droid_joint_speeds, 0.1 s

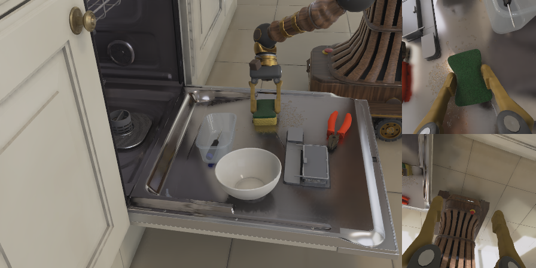R joints 107 7 63 93 106 66 -102, 430 9 328, 0 0 -100, 0 -100 0, 100. L joints 38 37 106 69 30 85 132, 404 409 23, -7 58 -81, 100 0 -9, 50. Torso joints 20. Camera 337 1472 687, 20 -79 -58, -98 -20 -5

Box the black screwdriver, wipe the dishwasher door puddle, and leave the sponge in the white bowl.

[0.00, 0.00, 0.00, 0.00, 0.00, 0.00, 0.00, 0.00, 0.00, 0.00, 0.00, 0.00, 0.00, 0.00, 0.00, 0.51, 0.000]
